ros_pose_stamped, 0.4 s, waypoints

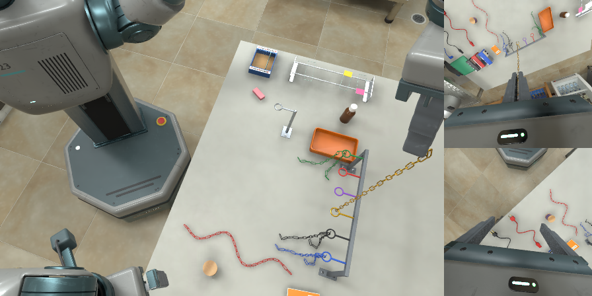R 640 63 177, 0 0 -100, 0 100 0, 128. L 617 512 471, 30 15 -94, -52 85 -3, 5. Camera 678 240 797, -38 13 -92, 35 94 -1
right_pose: {position: {x: 0.6399, y: 0.0633, z: 0.1774}, orientation: {x: -0.001, y: -1.000, z: 0.001, w: 0.001}}
right_gripper: {position: 0.1280}
left_pose: {position: {x: 0.6171, y: 0.5115, z: 0.4708}, orientation: {x: -0.268, y: 0.948, z: 0.031, w: 0.170}}
left_gripper: {position: 0.0050}

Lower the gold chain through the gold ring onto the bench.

right_pose: {position: {x: 0.6400, y: 0.0634, z: 0.1773}, orientation: {x: -0.001, y: -1.000, z: 0.000, w: 0.001}}
left_pose: {position: {x: 0.6132, y: 0.5078, z: 0.3257}, orientation: {x: -0.268, y: 0.948, z: 0.031, w: 0.169}}
left_gripper: {position: 0.0000}
